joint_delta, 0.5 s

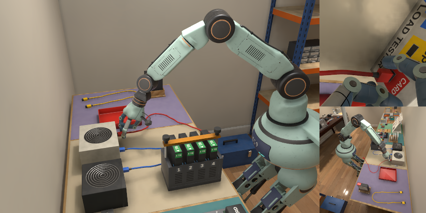R joints 13 39 89 24 20 -35, 627 -124 53, 42 1 -91, 90 3 43, 39, tips 0 28 103, 25 9 145, -24 11 145. Torso joints 239. Base. Camera 688 898 757, -18 -85 -49, -98 22 -2

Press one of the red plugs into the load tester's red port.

R506497509524499463497t500500499i496502501m502501501
